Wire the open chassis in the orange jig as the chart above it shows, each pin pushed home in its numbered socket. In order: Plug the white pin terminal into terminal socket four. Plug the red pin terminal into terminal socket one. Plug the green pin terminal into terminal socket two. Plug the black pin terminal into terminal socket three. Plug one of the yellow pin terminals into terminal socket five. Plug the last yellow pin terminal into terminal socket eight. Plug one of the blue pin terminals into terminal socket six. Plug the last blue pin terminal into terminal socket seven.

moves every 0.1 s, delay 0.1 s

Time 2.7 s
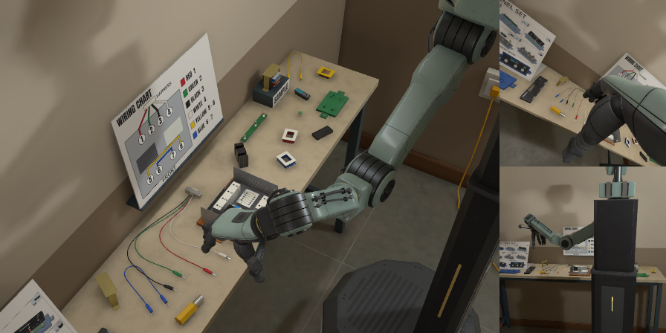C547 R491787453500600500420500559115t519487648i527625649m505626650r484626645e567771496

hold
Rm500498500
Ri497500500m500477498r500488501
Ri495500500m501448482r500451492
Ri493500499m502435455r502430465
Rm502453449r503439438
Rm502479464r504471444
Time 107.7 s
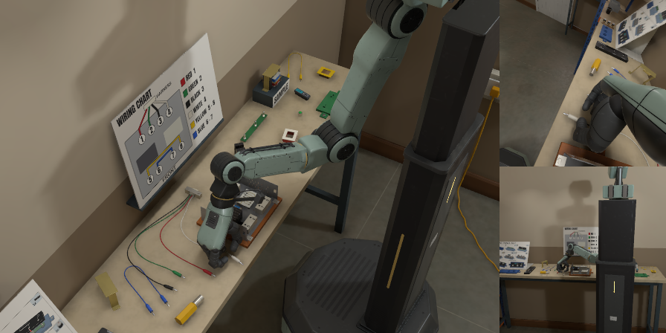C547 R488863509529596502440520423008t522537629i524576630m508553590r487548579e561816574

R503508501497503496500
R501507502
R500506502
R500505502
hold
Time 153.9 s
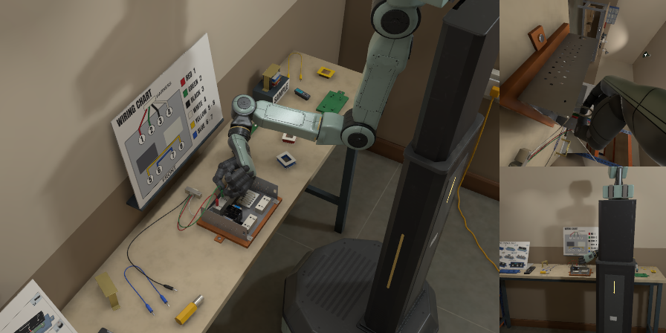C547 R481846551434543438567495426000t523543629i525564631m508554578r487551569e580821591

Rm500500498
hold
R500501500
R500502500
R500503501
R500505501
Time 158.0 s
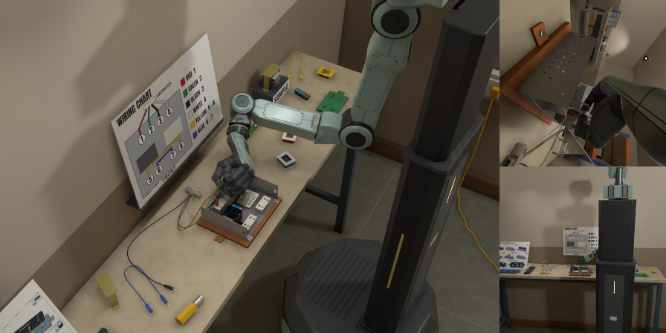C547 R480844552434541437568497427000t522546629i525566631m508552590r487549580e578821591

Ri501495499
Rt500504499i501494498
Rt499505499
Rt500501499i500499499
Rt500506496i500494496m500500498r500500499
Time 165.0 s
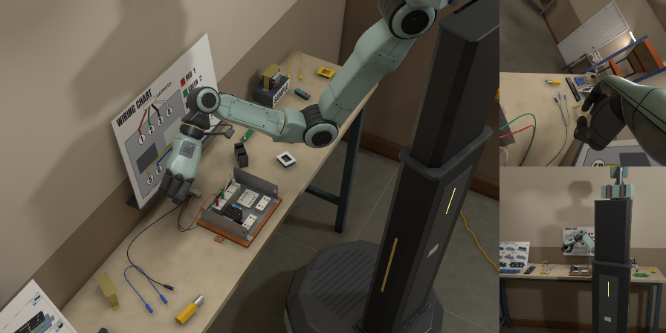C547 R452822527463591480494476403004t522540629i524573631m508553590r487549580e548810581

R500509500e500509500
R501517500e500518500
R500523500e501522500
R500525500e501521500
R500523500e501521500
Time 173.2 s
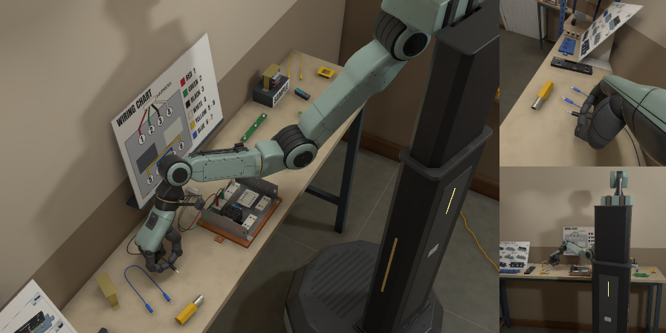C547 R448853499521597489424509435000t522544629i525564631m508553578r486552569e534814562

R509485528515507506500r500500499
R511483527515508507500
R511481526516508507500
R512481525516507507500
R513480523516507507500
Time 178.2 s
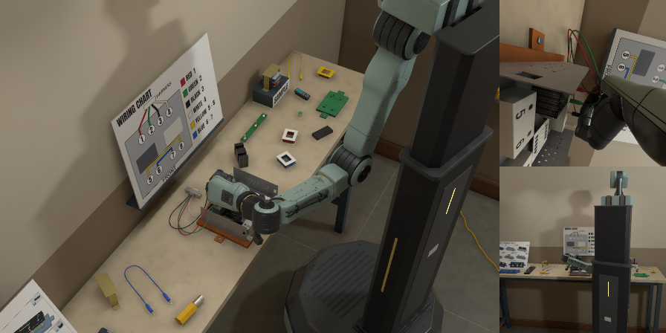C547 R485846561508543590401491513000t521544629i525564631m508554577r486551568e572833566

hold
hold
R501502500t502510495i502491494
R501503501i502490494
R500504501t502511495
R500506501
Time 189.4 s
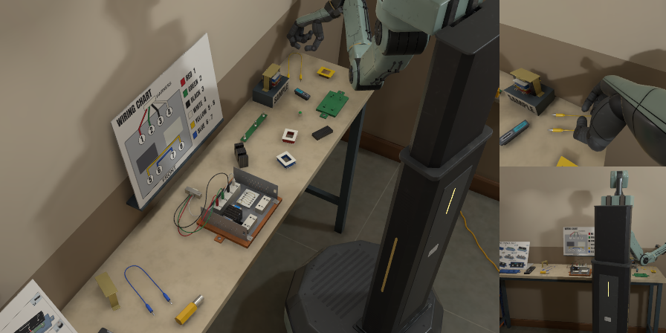C547 R548847719482591462409500542004t523540629i524572630m508552590r486548580e592818649

R505509487500498501500
R504514487500497501500
R501516490500496500500
R496520494500496499500
R493523498500496499500
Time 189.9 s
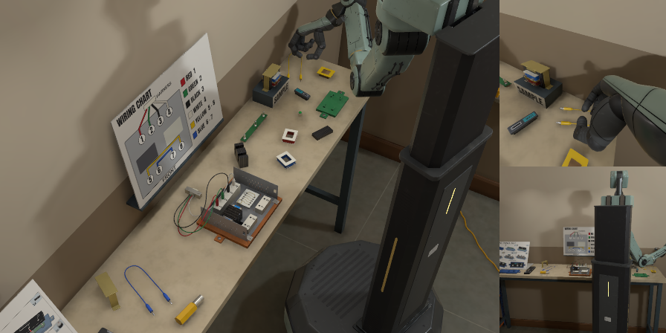C547 R549855713484591461407499536004t523540629i524572630m508552590r486548580e592821645

R495521498
R498515498
R500508498
hold
hold
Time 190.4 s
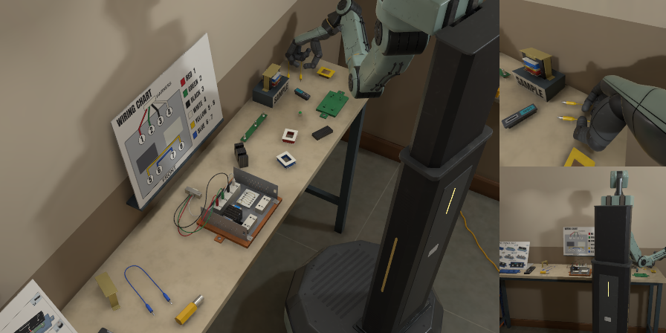C547 R547862712485591460406500534004t523540629i524572630m508552590r486548580e592822644

hold
hold
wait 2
R499502496500499499500t500497500i500503500
R499505493
R499506492t500498500
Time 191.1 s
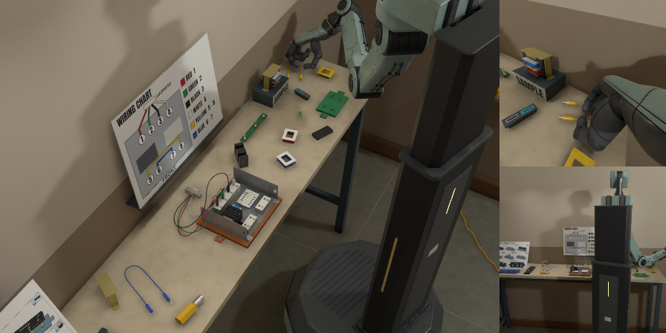C547 R547863711486591460406500534006t522538628i524574630m508552590r486548580e591822643

R500505492
R500505493500499500500
R499505493
R499505496
R500505499
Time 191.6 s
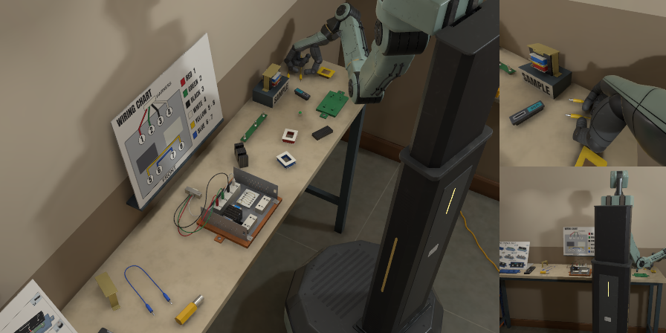C547 R547866707487591460405501533008t522537628i524575630m508552590r486548580e591824639

R500504500
R500503500
R500503500
hold
hold
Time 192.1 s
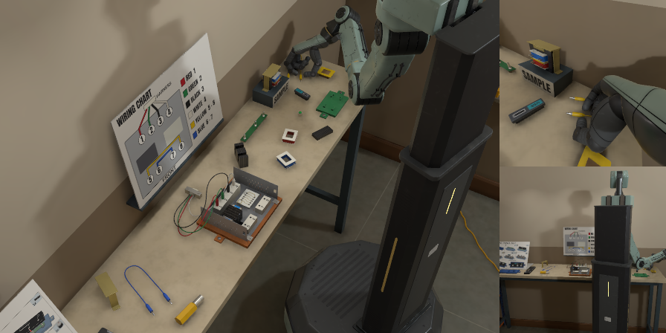C547 R547868707487591460405500533007t523537628i524575630m508552590r486548580e591824639

Rt500502500i500499500
Rt499505500i500495500
R500502500
Ri500495500
Ri500495501
Rt500501501
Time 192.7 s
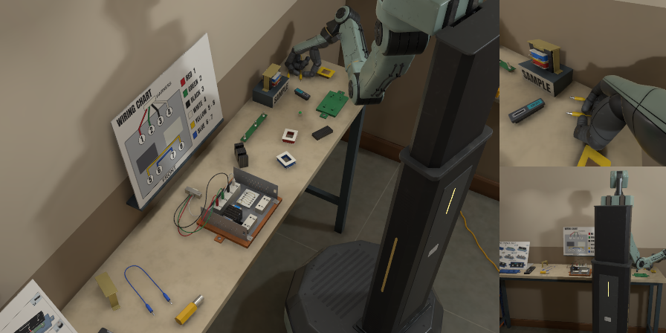C547 R547868707487591460405500533000t523542628i524570630m508552590r486548580e591824639

Rt500502501i501495500
R500502499499500500500t500503501i501495500
Rt500504500i501495500
R500501499t500499500i500499499
Rt500501499i500498498m500500498r500500499
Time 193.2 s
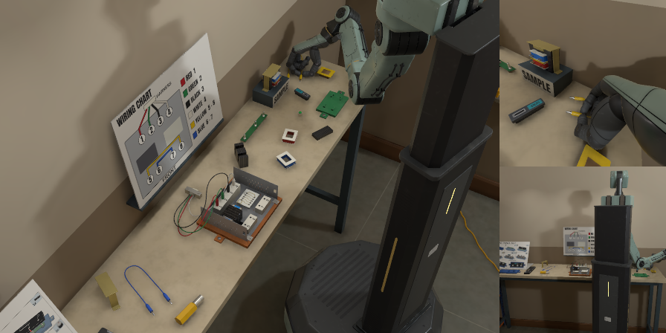C547 R547868708487591460406500533000t523544629i525565632m508552590r486548580e592824640

R499502499t500504497i500496496m500500496r500500496
Ri501495497
Rt500506498m500500496r500500496
Rm500500496r500500497
Rr500500497
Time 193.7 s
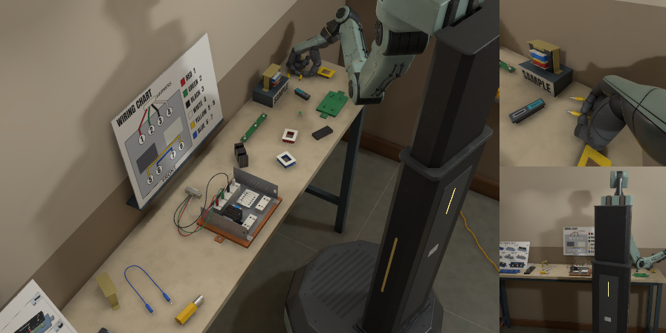C547 R547868707487591460405501533000t523544628i525565630m508553585r486548575e591824640

Rm500500496r500501497
Rm500500496r500501497
hold
R500499500m501500497r500501497
R500494500m501501497r500501497
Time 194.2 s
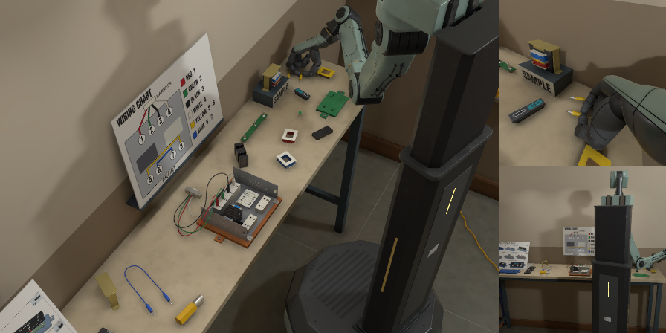C547 R547868707487591460406501533000t522544628i525565630m508553579r486549571e591824640

R500487500t501504498i501496498
R501478501503499501500t500503499i500497499r500502499
R502471501506499503500t501502499i500498499m500500501r500501501
R503469501509498505500m499500502r500500502
R504469502513497506500t501503498i501497498
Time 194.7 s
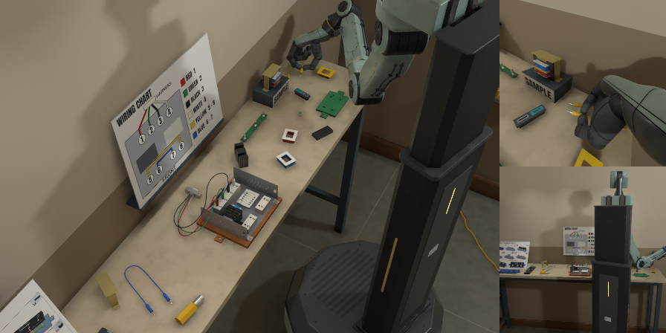C547 R547855708484593468405494531000t523544629i525565631m508553578r486551569e592825638

R505470502515497507500t500504498
R506471500516497508500i500496498m500500499r500500499
R505469498516497508500t500505498i500495498r500501498
R504467496516497507500t501506497i501495498m500500498
R503464493517497507500
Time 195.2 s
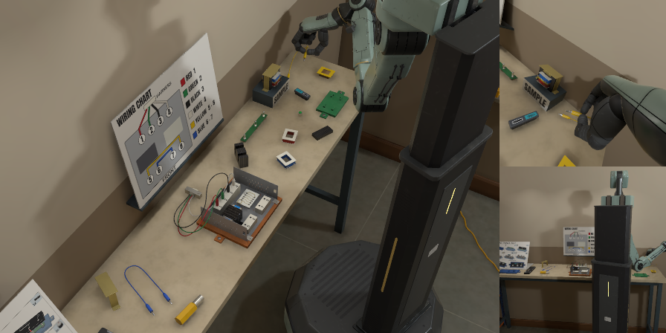C547 R550838709472596497406474520000t522544629i525565631m508554577r486551568e595828632

R502461489517497508500i501494497
R501457486516496508500
R500455484516496508500
R500457484516496508500
R499459484516496509500
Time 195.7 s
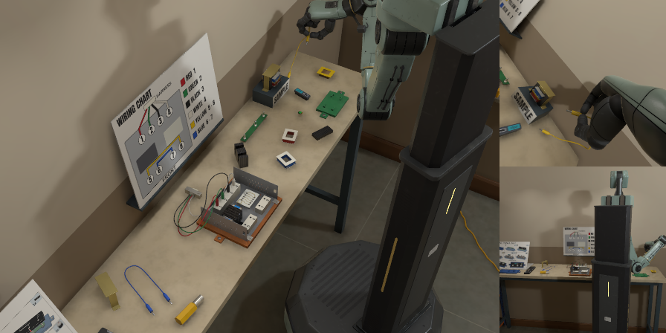C547 R550817703460589522409458505000t523544629i525565631m508553576r486552568e598831626

R499462485516496509500
R499464487516496508500
R500466488517496508500
R500467487517497508500
R499470485516497508500
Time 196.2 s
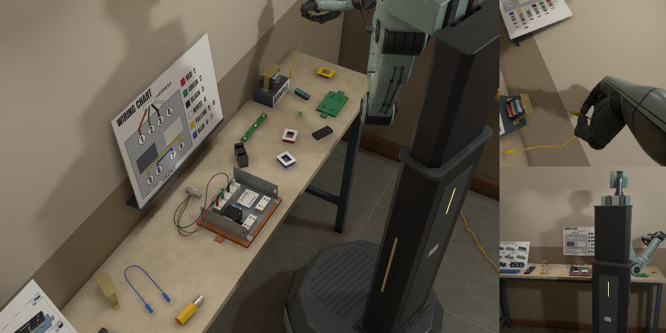C547 R549793696445569547417447482000t523544629i525565631m508553576r486552568e600832623

R498473483514497507500
R494479477511497505500
R490485470507496504500
R485488463502491504500
R483488459500485503500
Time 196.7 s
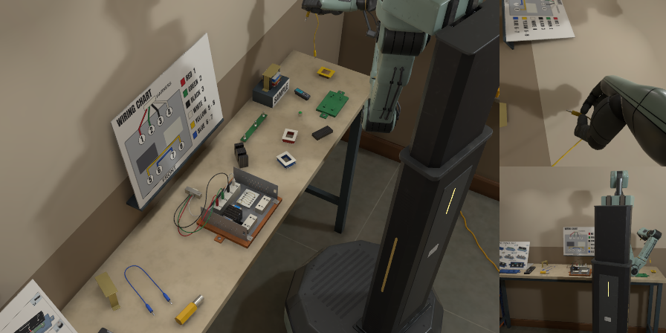C547 R545783684436555554424444467000t523544629i525565631m508553576r486552568e599834616

R483489460499482502500
R483489461498481501500
R484490462499480501500
R484491462499480500500
R484492463499480499500
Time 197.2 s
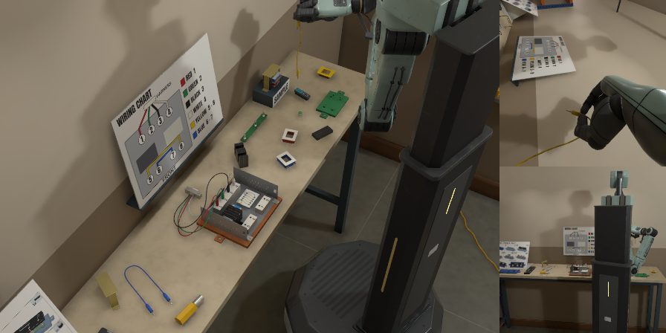C547 R534776658420554527442442443000t523544629i525565631m508553576r486552568e596833620

R483493463500480499500
R479494462501481499500
R476494461501481498500
R472495460501482498500
R469495460502483498500
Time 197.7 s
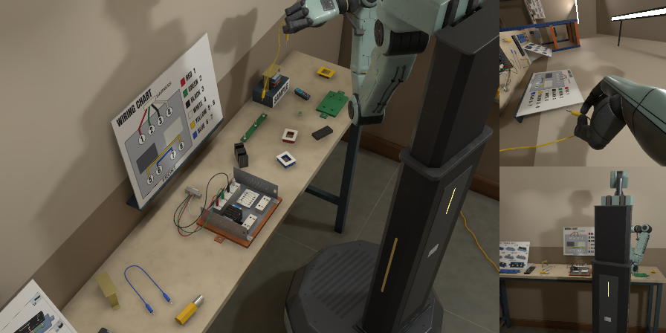C547 R523773638417556501461445426000t523544629i525565631m508553576r486552568e587831625

R467495459502485499500
R467495459502487500500
R468496459502488500500
R468495458501489501500
R469495457501491502500
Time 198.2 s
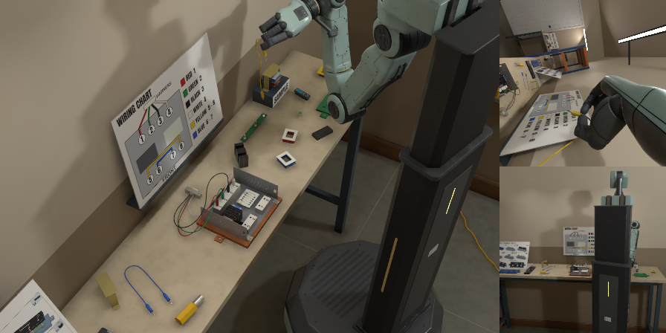C547 R505771615421558483481449416000t523544629i525565631m508553576r486552568e571828624

R472496460501492502500
R484497475
R495499492
R500499500
Rt500505497i501496498
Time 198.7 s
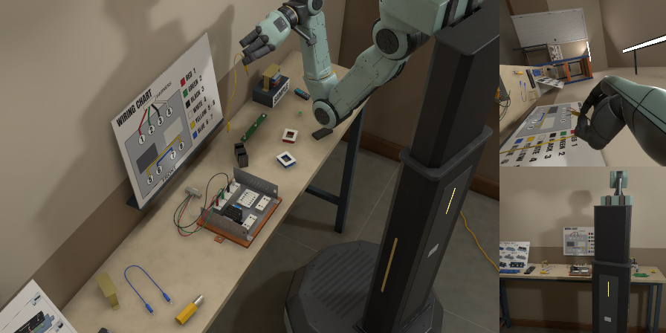C547 R496769601421557477489450414000t523544629i525565631m508553576r486552568e564828620

R498500497500499500500t500503498i501498499m500500501r500500501
R488499480500496501500m500500502r500499502
R479497462501494502500m500500503r500499503
R476497454501494503500i500497499
R477497452500494504500t500504498
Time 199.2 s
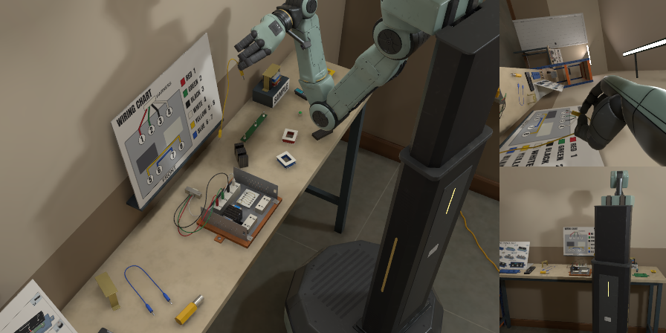C547 R488768587422555471497451413000t523544628i525565631m508553579r486551571e558828614

R480498451500494504500t500505498i500496498m500500499r500500499
R482499451500494504500m500500498r500500498
R484500450499494504500t500506497i501495497r500501497
R485503449499494504500i501494497m500500498
R486505449499495505500
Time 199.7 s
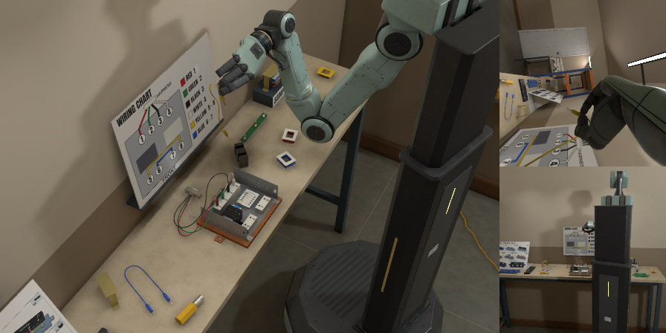C547 R478768560422551463510451413000t522544628i525565631m508553577r486551568e553828600

R488508449500495505500t501506497
R490511450500495505500
R492514450500496505500
R493518450501496505500
R494522451501496506500
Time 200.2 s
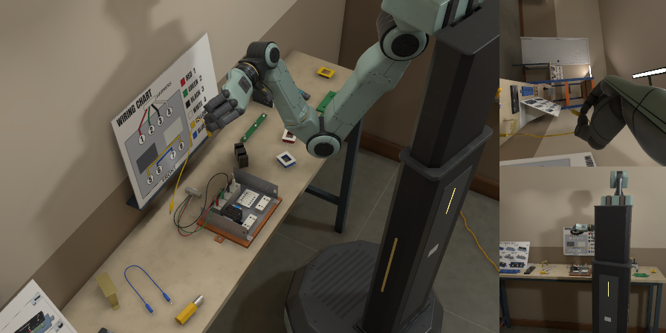C547 R472774534422545457520453414000t523544628i525565631m508553576r486552568e556830587

R496526453502497506500
R498529455503497505500
R500532458503497505500
R501535460503497506500
R502535465503498505500
